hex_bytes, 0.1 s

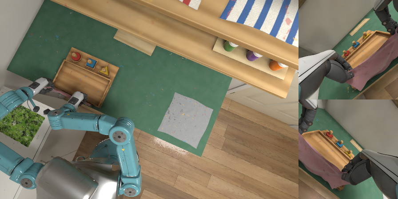R -359 945 99, 0 100 0, 41 0 91, 0, tips 15 33 124, 24 45 124, 4 48 124. L -533 944 167, 0 100 0, -40 0 -92, 0, tips 16 -40 123, 21 -55 125, 4 -54 125. Base. Camera 1932, 0 99 11, 100 0 0

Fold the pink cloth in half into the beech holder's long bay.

8008AE840800800800FFF800800800800800800800800800802751844800800800FFF800800800800800800800800800800800800
